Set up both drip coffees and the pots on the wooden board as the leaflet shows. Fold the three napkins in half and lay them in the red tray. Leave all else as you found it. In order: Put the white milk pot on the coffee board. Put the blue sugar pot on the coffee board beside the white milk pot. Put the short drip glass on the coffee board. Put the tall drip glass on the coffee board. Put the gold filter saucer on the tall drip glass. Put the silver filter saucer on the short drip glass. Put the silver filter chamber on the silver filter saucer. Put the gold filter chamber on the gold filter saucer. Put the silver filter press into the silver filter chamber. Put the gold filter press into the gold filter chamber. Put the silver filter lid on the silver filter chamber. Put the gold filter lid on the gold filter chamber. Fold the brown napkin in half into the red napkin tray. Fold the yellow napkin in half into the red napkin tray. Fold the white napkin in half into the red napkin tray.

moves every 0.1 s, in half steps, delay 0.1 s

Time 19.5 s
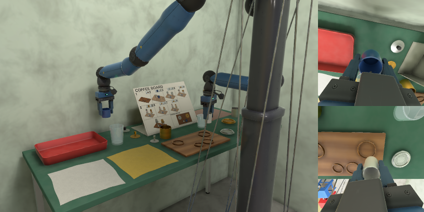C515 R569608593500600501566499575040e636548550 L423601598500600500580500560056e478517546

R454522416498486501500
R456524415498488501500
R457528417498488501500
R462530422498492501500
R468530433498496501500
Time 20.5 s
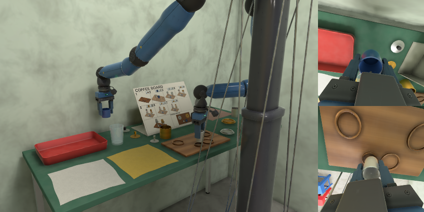C515 R551621557500600500554500584040e630550565 L422601598500600500580500560056e478517546

hold
hold
R500502500
R500504500
R500506500
R499508498
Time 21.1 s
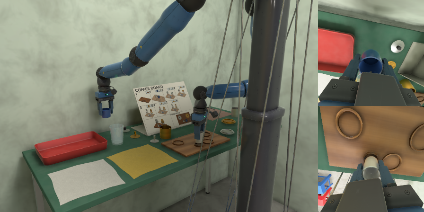C515 R551622556500600500554500584040e629550565 L423601598500600500580500560056e478517546

R499510498
R500510500
R500510500
R500510500
R500510500
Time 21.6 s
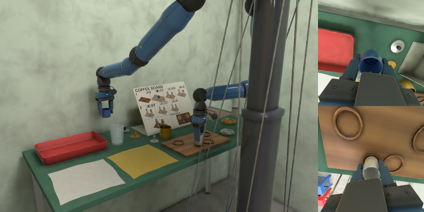C515 R551625556500600500554500584040e628550565 L423601598500600500580500560056e478517546

R500508500
R500506500
R500500500
hold
hold
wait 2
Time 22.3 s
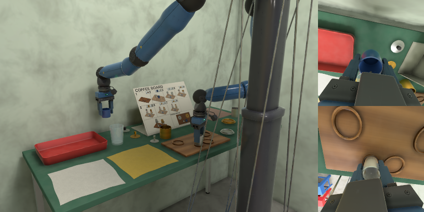C515 R551627556500600500554500584040e628550565 L423601598500600500580500560056e478517546

hold
R500500500500500500514
hold
hold
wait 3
R501490497500500500534
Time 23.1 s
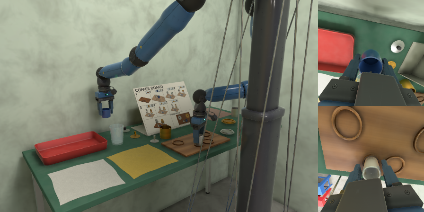C515 R551627556500600500554500584054e628550565 L422601598500600500580500560056e478517546

R501480497500502500500
R500464500500504500500
R501452502500506500500
R503452512500508500500
R504460528500508500500
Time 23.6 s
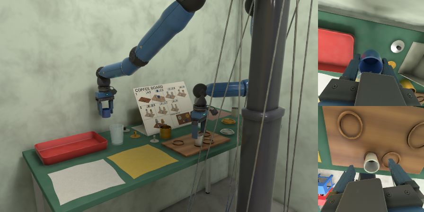C515 R551618557500600500557500582088e629550565 L423601598500600500580500560056e478517546

R507474549502508499500
R509486568502508499500
R511492584500510500500
R513492590500510500500
R514492591502510499500
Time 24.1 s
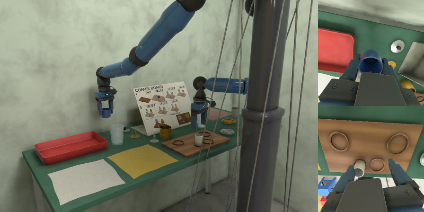C515 R553612574500600499564500577088e632549561 L423601598500600500580500560056e478517546

R514492591502510499500
R514492591502510499500
R512492592503510501500
R512492592503510501500
R512492592502510499500
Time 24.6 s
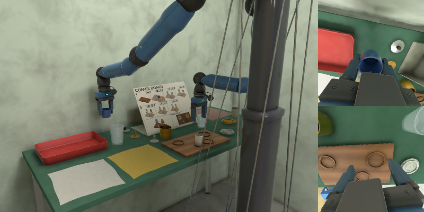C515 R556610599500600500571500570088e626550558 L423601598500600500580500560056e478517546

R512492592502510499500
R513492590502510499500
R512492581500510500500
R508494569500508500500
R507494556502506499500
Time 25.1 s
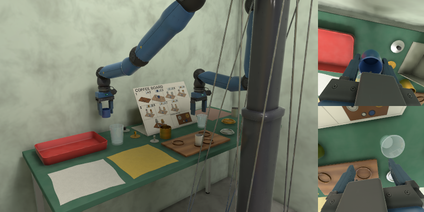C515 R559608622500600499577501563088e615551563 L423601598500600500580500560056e478517546

R506494543502506499500
R505496529
R503498517
R501500506
hold
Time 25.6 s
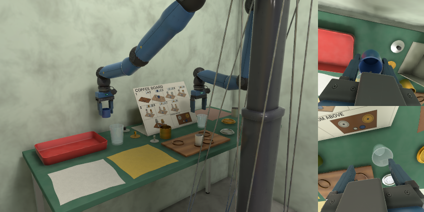C515 R561607631500600500579500561088e611551569 L423601598500600500580500560056e478517546

R500498500
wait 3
B500496500
B500487500
B500478500
B500477500
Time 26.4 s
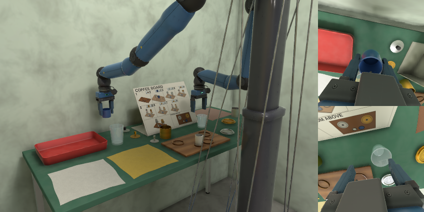C515 R562607632501600500579499561088e613551571 L424602599501600501580499560056e480517548

B500486500
hold
hold
hold
hold
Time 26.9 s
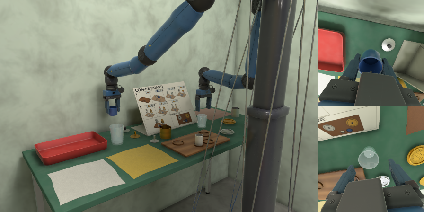C515 R569608638500600500580501561088e618551575 L431601605499600500580500560056e485517552

hold
hold
hold
hold
hold
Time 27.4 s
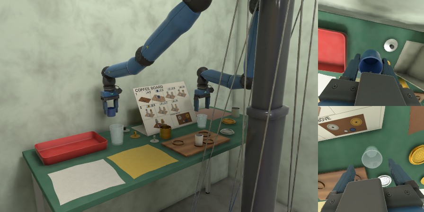C515 R567607637500600500579500561088e617551574 L429601604500600500580500560056e484517551

L504502491500502500500
L514502485500506500500
L534500476500510500500
L554496466500514500500
L571498455500520500500
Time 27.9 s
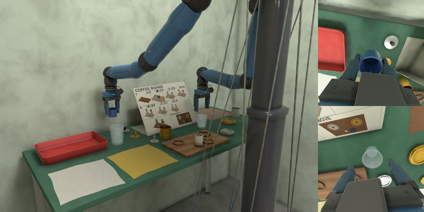C515 R567607636500600500579500561088e617551574 L431602601500600500582500558056e490525547

L579498445500524500500
L582500441499524498500
L582502441499524498500
L584502445499526498500
L587502450500526500500
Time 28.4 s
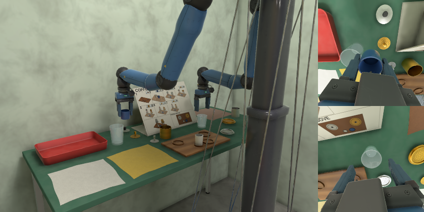C515 R567607636500600500579500561088e617551574 L454601587500600501592500538056e510543530

L590502455500524500500
L593504460499524498500
L593504465499526498500
L593504469500526500500
L594504476500526500500
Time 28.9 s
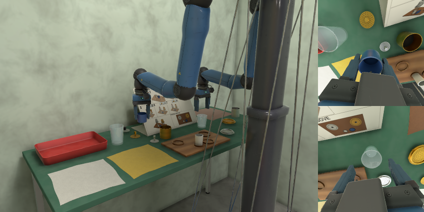C515 R567607636500600500579500561088e617551574 L479602575500600500599500515056e529550513

L597504481499526498500
L599506487499524498500
L599506491499524498500
L598506494502524499500
L597506497502524499500
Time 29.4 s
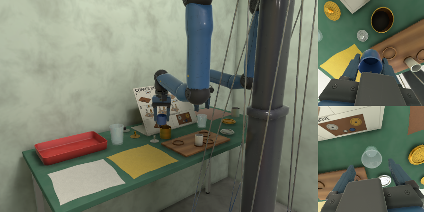C515 R567607636500600500579500561088e617551574 L505603570500600500600500491056e539551498

L597506497499524498500
L598506499499524498500
L598508499501524497500
L600508498501524497500
L600506498500524500500
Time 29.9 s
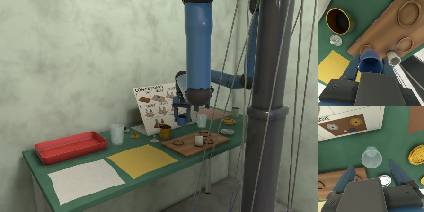C515 R567607636500600500579500561088e617551574 L530605569499600500595501470056e537550490

L598508499500524500500
L591516498501524497500
L583530496501522497500
L562546495499514498500
L539560491
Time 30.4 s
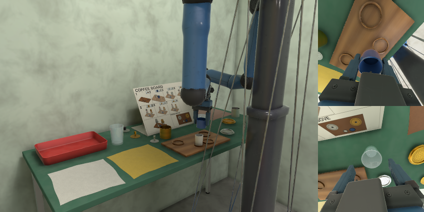C515 R567607636500600500579500561088e617551574 L558609568500600501585501447056e533550492

L521558492
L510548494
L505532497
L503518498
L502508499
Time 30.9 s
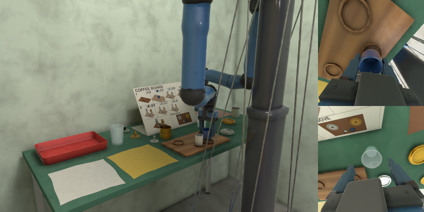C515 R567607636500600500579500561088e617551574 L563623566500600500584500446056e533550494

hold
hold
hold
L502500499
L503504501
L504508502
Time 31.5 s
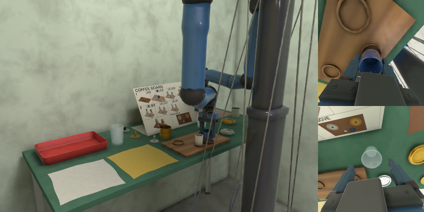C515 R567607636500600500579500561088e617551574 L564624566500600500584500446056e533550494

L503510501
L503512501
L503510501
L503510501
L500510500
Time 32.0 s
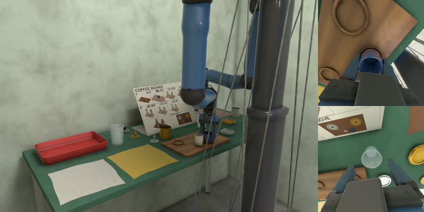C515 R567607636500600500579500561088e617551574 L565627566500600500584500446056e533551495

L500508500
L500506500
L500502500
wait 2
L500502500500500500514
hold
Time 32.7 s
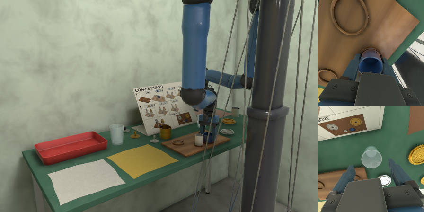C515 R567607636500600500579500561088e617551574 L565629566500600500584500446056e533551496

hold
L500500500
hold
hold
R500508500 L500490500500496500525
R500518500 L500478500500494500500
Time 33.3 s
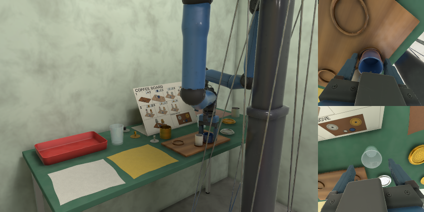C515 R567608636500600500579500561088e617551574 L565629566500600500584500446076e533551496

R501530502 L500458500500490500500
R501540502 L497444499500484500500
R501542502 L491444501500482500500
R503542501 L479450500500482500500
R501542502 L454464501500480500500
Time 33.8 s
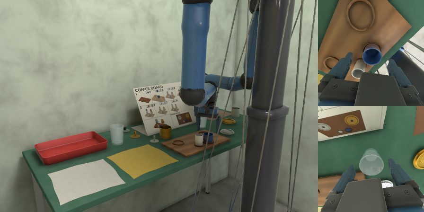C515 R567617637500600500579500561088e617551575 L563616567500600500590500457094e532550493

R500538500 L430476503500478500500
R500528500 L415482505498476501500
R500518500500502500500 L406484506499474503500
R500508500 L402484506501474502500
L403484508501474502500
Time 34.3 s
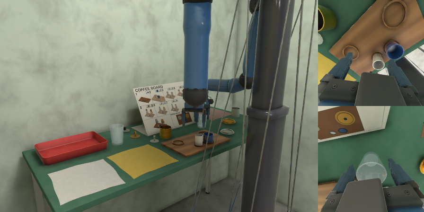C515 R567625637500600500580500560088e616551576 L545610567500600500597500476094e535550488

L403484508501474502500
L402482506501474502500
L400482507499474503500
L400486507498472501500
L401488509498472501500
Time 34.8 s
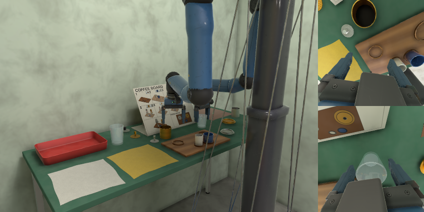C515 R568625637500600500580500560088e616551576 L515605569500600500600500504094e540550492

L401488509499474503500
L400490507501474502500
L400494507501474502500
L398494508499472503500
L398496508498472501500
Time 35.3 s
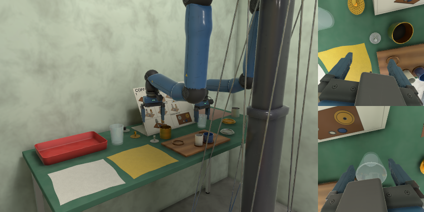C515 R568625637500600500580500560088e616551576 L488603570500600501596500529094e536551504

L401498509500474500500
L401498509501474502500
L401498509499474503500
L403498508499474503500
L411498505500476500500
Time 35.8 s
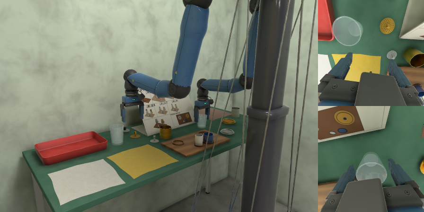C515 R568625637500600500580500560088e616551576 L464603572500600500587500550094e522549517

L421498504500478500500
L436498505501482502500
L451498503501488502500
L467498503501492502500
L480498502498494501500
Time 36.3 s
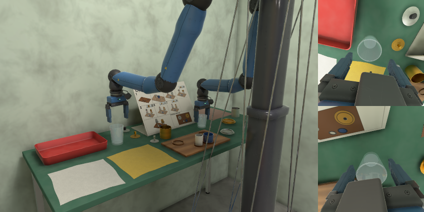C515 R567625637500600500580500560088e616551576 L443602573500600501575500566094e507543525

L491500501
hold
hold
R500500500500500500494
hold
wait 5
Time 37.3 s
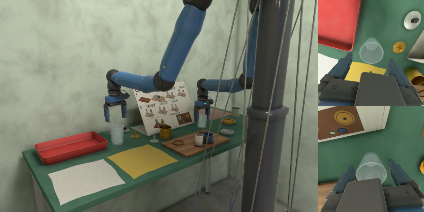C515 R568625637500600500580500560088e616551576 L441602574500600500574500567094e505542526

R502498499500500500494
hold
R500500500500500500494
hold
R500500500500500500494
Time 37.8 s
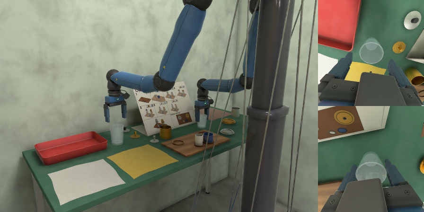C515 R568625637500600500580500560071e616551576 L441602574500600500574500567094e505542526

hold
R500500500500500500494
hold
hold
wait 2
R500490500500498500500 L500508500
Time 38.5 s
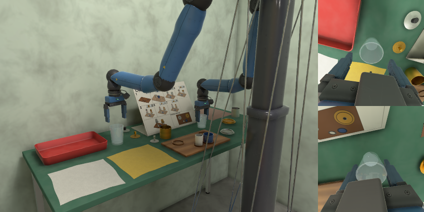C515 R568625637500600500580500560066e616551576 L441602574500600500574500567094e505542526

R500476500500496500500 L500518500
R499458498500494500500 L500528500
R497444495500492500500 L502538499
R488446479500490500500 L502542499
R478458462500488500500 L501540502
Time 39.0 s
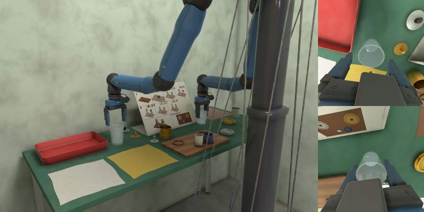C515 R567617637500600500577500564066e617551575 L441609574500600500574500567094e505542526

R466476441500488500500 L501538502502500499500
R454490425498486501500 L500536500
R450498418498486501500 L500528500
R449500416500486500500 L498516501
R448498414501486502500 L500506500
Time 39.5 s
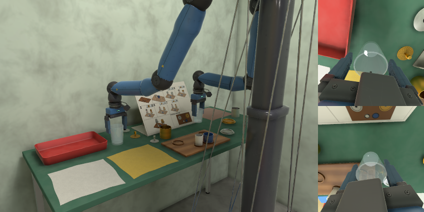C515 R557611620500600500569500573066e620551570 L441619574501600500574499567094e503541528

R448498414499486503500
R448498414498486501500 L502500499
R447498415498488501500
R446498414498488501500
R446498414498486501500
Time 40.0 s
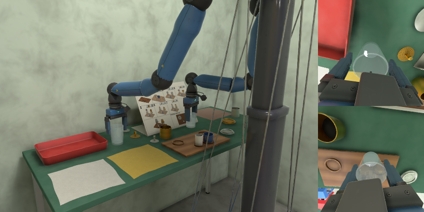C515 R544611596500600501559499581066e619551570 L441620574500600500574500567094e503541528

R447498415498486501500
R448500417500486500500
R452508421500488500500
R460516431498492501500
R472520447
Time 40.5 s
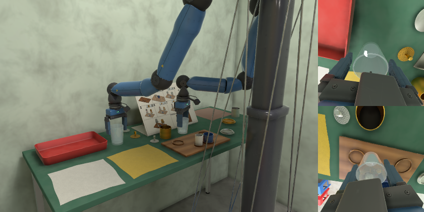C515 R530612573500600501548499588066e610550569 L441620574500600500574500567094e503541528

R478522462
R488518475
R492510486
R497504495
R499500498
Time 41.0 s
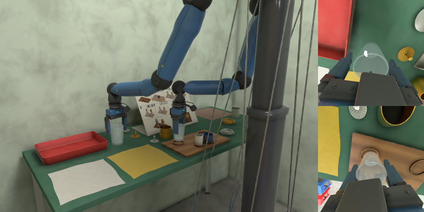C515 R525617564500600500547500588066e604549568 L441620574500600500574500567094e503541528

hold
hold
R500500500
R499504498
R499506498
R499508498
